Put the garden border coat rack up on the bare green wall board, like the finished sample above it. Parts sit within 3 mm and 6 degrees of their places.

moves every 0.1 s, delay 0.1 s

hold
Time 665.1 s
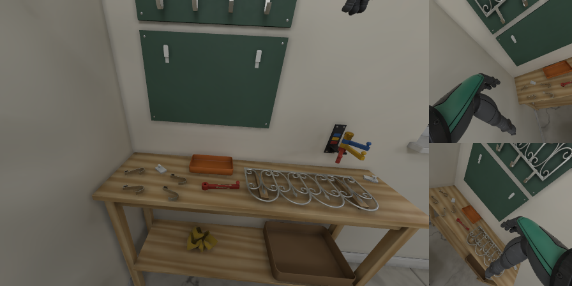C527 R564477326500600500475500597096t515488623i521606624m504606625r487607622l472604602e601493259 L433468326500600500525500403096t515512623i521394624m504394625r487393622l472396602e440484248 E485516

E500490
E502466
E503437
E504420
E504426
hold
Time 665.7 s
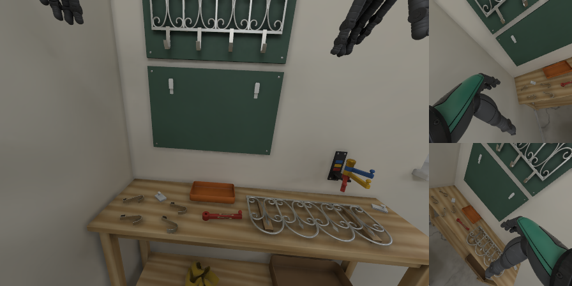C516 R565482325500600500476500597096t515488623i521606624m504606625r487607622l472604602e602498258 L434473326500600500524500403096t515512623i521394624m504394625r487393622l472396602e440489249 E486505

hold
hold
hold
hold
hold
hold
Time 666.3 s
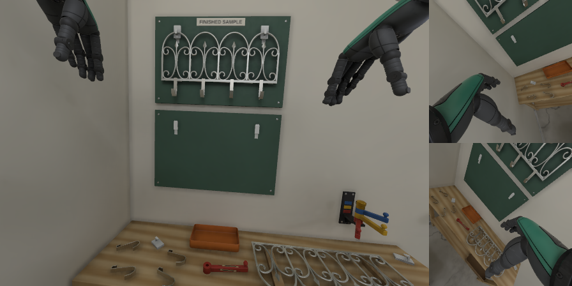C506 R566486325500600500476500597096t515488623i521606624m504606625r487607622l472604602e602502258 L435477327500600500523500403096t515512623i521394624m504394625r487393622l472396602e441493250 E486496

E504501
E523507
E555518
E588529
E609536
E609536
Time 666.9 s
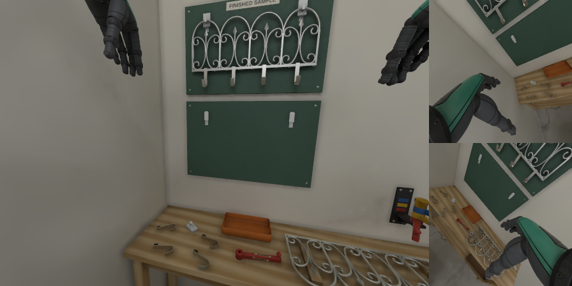C511 R586484308500600500498500600096t515488623i521606624m504606625r487607622l472604602e607500234 L459475339500600500501500400096t515512623i521394624m504394625r487393622l472396602e447491262 E499500

E589530
hold
hold
hold
hold
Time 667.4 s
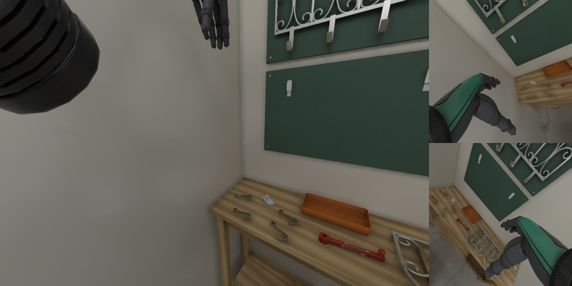C517 R610481272500600500534500594096t515488623i521606624m504606625r487607622l472604602e603497195 L502472345500600500466500406096t515512623i521394624m504394625r487393622l472396602e464488277 E520507

hold
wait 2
L508508498499503500500
L518517496499506501500
L529528491499511501500
L537535485499514501500
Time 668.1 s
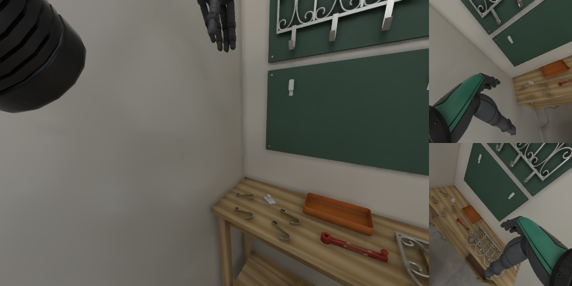C517 R610481271500600500534500594096t515488623i521606624m504606625r487607622l472604602e603497195 L506475345499600499462499408096t515512623i521394624m504394625r487393622l472396602e458488280 E521507

L539536478499517500500
L537532474500517498500e478506509
L529525474501514497500e481504505
R499499499 L520517478502510498500e486502503
L510508487501506498500
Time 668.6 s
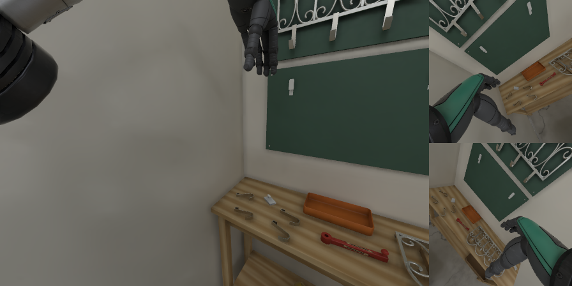C517 R610481271500600500534500594096t515488623i521606624m504606625r487607622l472604602e603497195 L524492334500600500439500421096t515512623i521394624m504394625r487393622l472396602e446490285 E521507

hold
hold
hold
hold
hold
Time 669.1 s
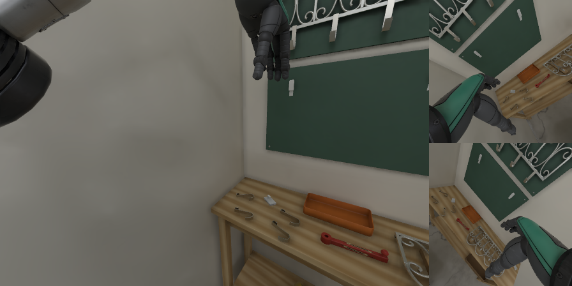C517 R610481271500600500534500594096t515488623i521606624m504606625r487607622l472604602e603497195 L527494331501600501435502424096t515512623i521394624m504394625r487393622l472396602e444491286 E521507

hold
L500499500
hold
L500499500
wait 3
Li501500500r500508501l500501501
Li502500500m501500500r500538496l502520507
Li502500500m502500500r502563471l505552498
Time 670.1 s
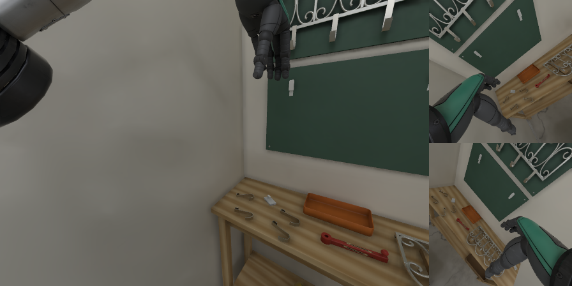C517 R610481271500600500534500594096t515488623i521606624m504606625r487607622l472604602e603497195 L527494331501600501435502424096t515512623i522395624m504394625r487398622l472397603e444491286 E521507

Lr502554450l507563471
Lr502527451l505542452
Lr501505472
Ll500500482
hold
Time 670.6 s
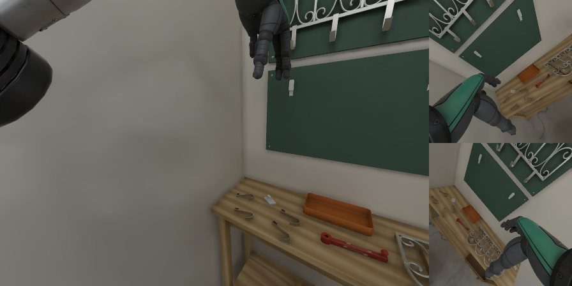C517 R610481271500600500534500594096t515488623i521606624m504606625r487607622l472604602e603497195 L527494331501600501435502424096t515512623i523394624m506394625r490460568l478462563e444491286 E521507

Lr500500499l501500498 B501498499
B504492496
Ll500499499 B508483492
B512473487
B516464482
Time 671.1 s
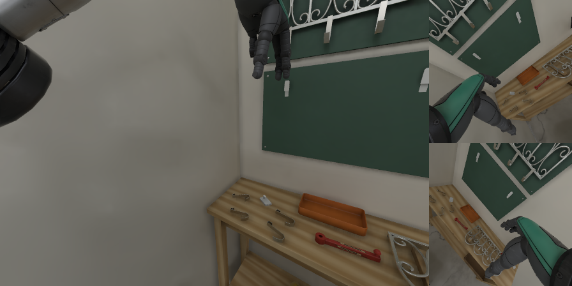C517 R610481271501600500534500594096t515488623i521606624m504606625r487607622l472604602e603497195 L527494331502600501435502424096t515512623i523394624m506394625r490460566l479461560e444491285 E520507

B520456478
B523449475
B525444473
B526440470
B528436469
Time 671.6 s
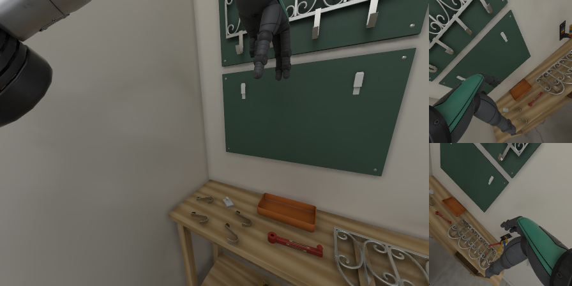C517 R610481271500600500534500594096t515488623i521606624m504606625r487607622l472604602e600497195 L527494331501600501435502424096t515512623i523394624m506394625r490460566l478461560e440491285 E521507

B529434468
B529433468
B528435467
B527437469
B526441471
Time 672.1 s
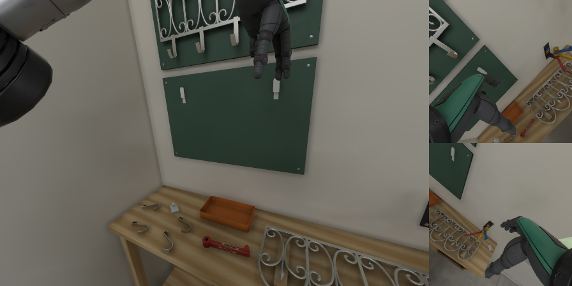C517 R610482271500600500534500594096t515488623i521606624m504606625r487607622l472604602e599497196 L527494331501600501435501424096t515512623i523394624m506394625r490460566l478461560e439491285 E521507

B524446474
B521453476
B518461480
B514469484
B511477489
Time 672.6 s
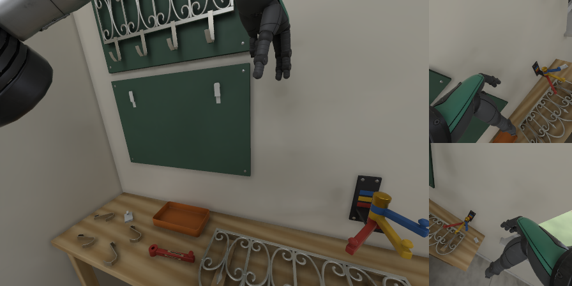C517 R610482271499600500534500594096t515488623i521606624m504606625r487607622l472604602e601497195 L527494331501600501435501424096t515512623i523394624m506394625r490460566l478461560e441491285 E521507

B506486494
B503494498
B500494500
B500487500
B500477501
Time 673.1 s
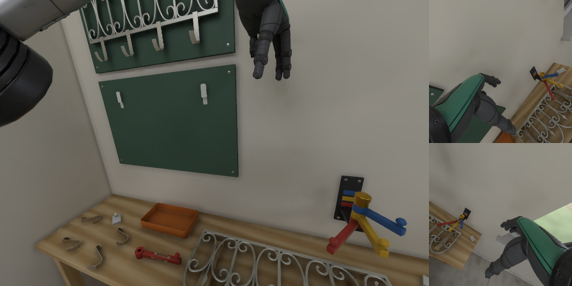C517 R610481271500600500534500594096t515488623i521606624m504606625r487607622l472604602e604497195 L527494331502600501435502424096t515512623i523394624m506394625r490460566l478461560e445491286 E521507

B500468501
B500460501
B500454501
B500449502
B500445502
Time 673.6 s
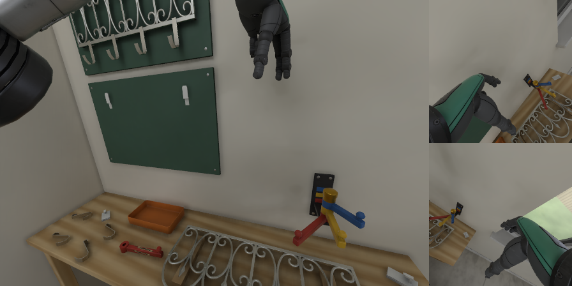C517 R610481271500600500534500594096t515488623i521606624m504606625r487607622l472604602e601497196 L527494331501600501435502424096t515512623i523394624m506394625r490460566l478461560e442491287 E521507

B500442502
B500440502
B500440502
B500441502
B500443501
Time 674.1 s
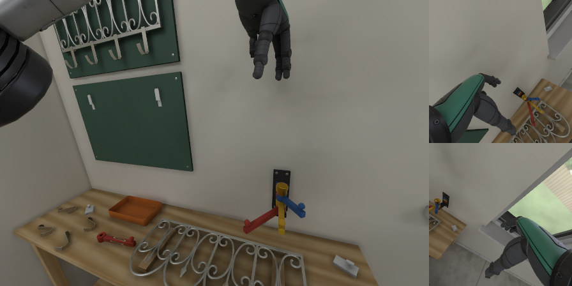C517 R610482271500600500534500594096t515488623i521606624m504606625r487607622l472604602e600497196 L527494331501600501435501424096t515512623i523394624m506394625r490460566l478461560e441491287 E521507

B500446501
B500452501
B500458502
B500465501
B500472501
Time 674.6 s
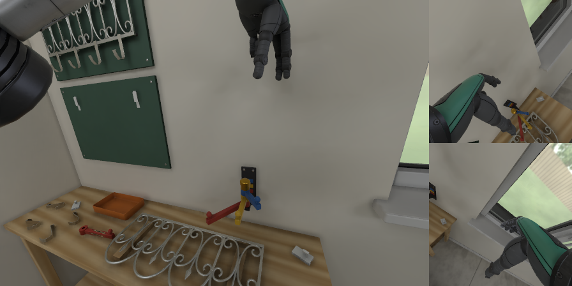C517 R610482271500600500534500594096t515488623i521606624m504606625r487607622l472604602e601497196 L527494331501600501435501424096t515512623i523394624m506394625r490460566l478461560e442491287 E521507

B500480501
B500489501
hold
hold
hold
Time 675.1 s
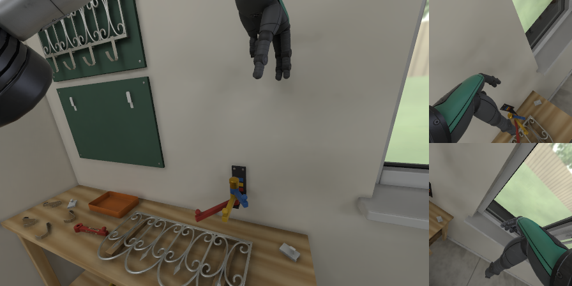C517 R610482271500600500534500594096t515488623i521606624m504606625r487607622l472604602e603497195 L527494331501600501435501424096t515512623i523394624m506394625r490460566l478461560e444491286 E521507

hold
hold
hold
hold
hold
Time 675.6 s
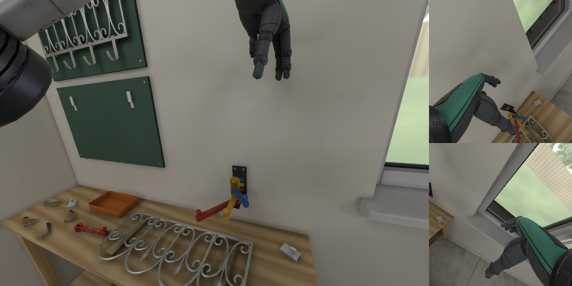C517 R610481271500600500534500594096t515488623i521606624m504606625r487607622l472604602e603497195 L527494331501600501435502424096t515512623i523394624m506394625r490460566l478461560e444491286 E521507

hold
hold
L502509500t500497501i501506501m500503500
L504520501t500492501i501511501m500508500
L506534503t500488501i500514501m500512500
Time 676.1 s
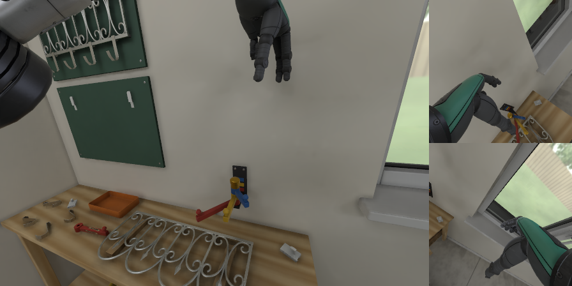C517 R610481271500600500534500594096t515488623i521606624m504606625r487607622l472604602e603497195 L527496331501600501435502424096t515511623i524398625m506395625r490460566l478461560e443491286 E521507

L508545504500501500500t500488500i500512500m500512500e486512511
L510556504t500489500i500511500m500512500e486514512
L511562504500502500500t500488500i500511500m500512500e488516513
L512565503t500486500i500512500m500512500e491518514
L512565504500502500500t500488500i500506500m500512500e495518514
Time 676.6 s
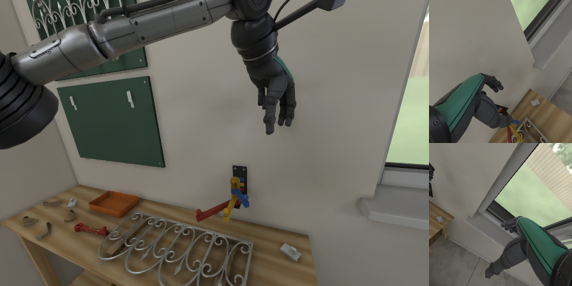C517 R610481271500600500534500594096t515488623i521606624m504606625r487607622l472604602e603497195 L532522333501600501433501426061t515492624i524418626m506415625r490460566l478461560e438498292 E521507

L512565504500503500500t500496500i500505500m500505500e499517513
L512565504t500497500i500503500m500505500e501518513
L512565504500503499500t500497500e504518513
L512564504500503499500t500498500i500502500e507519513
L512565504500503500500t500489499i499506499m500506499r500499498l501500498e510521513
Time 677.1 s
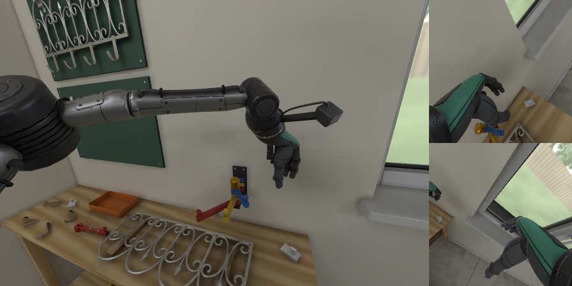C517 R610482271500600500534500594096t515488623i521606624m504606625r487607622l472604602e603497195 L539556336501600501430502429042t515482624i524425626m506425625r490460566l478461560e438507299 E521507

L512565504500503500500t500498500i500501500m500501500r500499500l501500500e512523513
L512564504500504500500t500501500i500499500m501499500e515523512
L512563504500504500500r500500501l500500501e516524511
L511557503500504499500i500498500e517524510
L509548503501503499500e515519508
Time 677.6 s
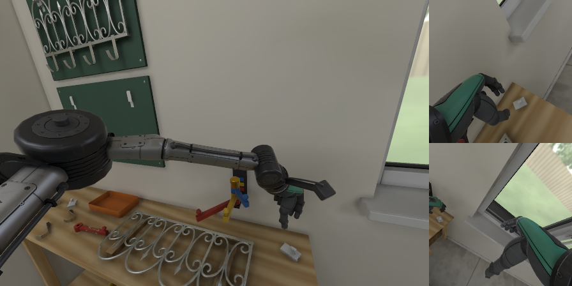C517 R610481271500600500534500594096t515488623i521606624m504606625r487607622l472604602e603497195 L545589338501600500425501433040t515481624i524426625m507425625r490459566l479461560e445518305 E521507

L506534502501502499500
L504523501
L502511501500501500500
hold
L500500500
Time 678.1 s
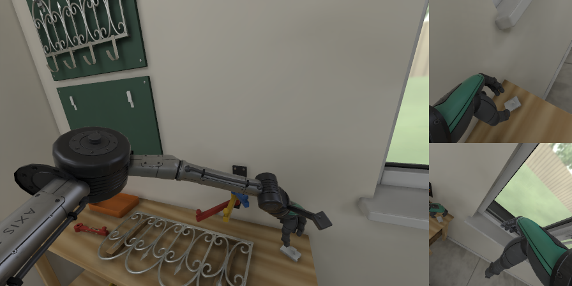C517 R610481271500600500534500594096t515488623i521606624m504606625r487607622l472604602e603497195 L548603339501600501423501436041t515481624i523425625m507425625r490459566l479461560e450526308 E521507

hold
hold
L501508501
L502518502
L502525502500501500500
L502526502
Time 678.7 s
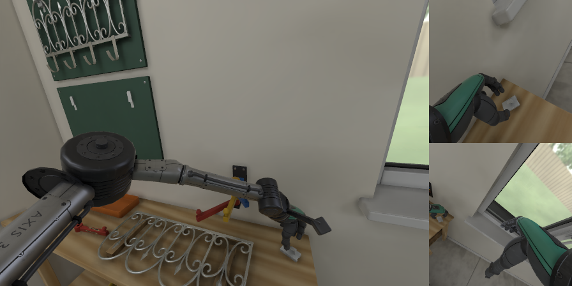C517 R610481271500600500534500594096t515488623i521606624m504606625r487607622l472604602e603497195 L548608339501600501423501436041t515481624i523425625m507425625r490459566l479461560e451528308 E521507

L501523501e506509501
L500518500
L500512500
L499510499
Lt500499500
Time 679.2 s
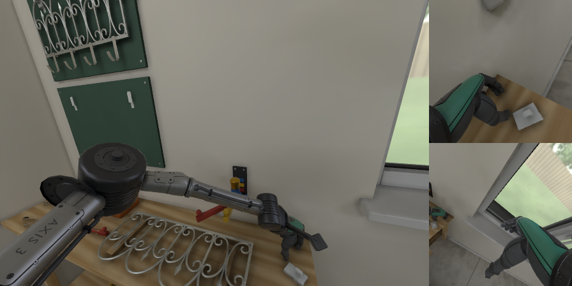C517 R610482271500600500534500594096t515488623i521606624m504606625r487607622l472604602e604497195 L549617340501600501423502436042t515482624i523425625m507425625r490459566l479461560e454533309 E521507

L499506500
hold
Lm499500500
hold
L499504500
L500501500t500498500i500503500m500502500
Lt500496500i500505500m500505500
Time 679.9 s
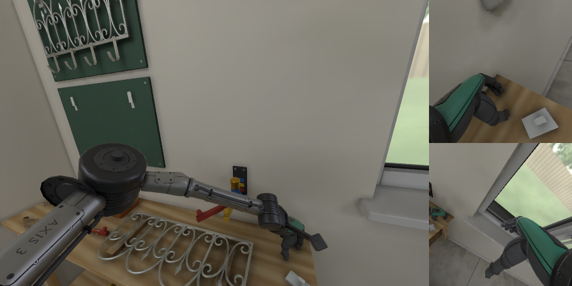C517 R610482271500600500534500594096t515488623i521606624m504606625r487607622l472604602e604497195 L549617340501600501423501436041t515481624i523425625m506425625r490459566l479461560e454534309 E521507

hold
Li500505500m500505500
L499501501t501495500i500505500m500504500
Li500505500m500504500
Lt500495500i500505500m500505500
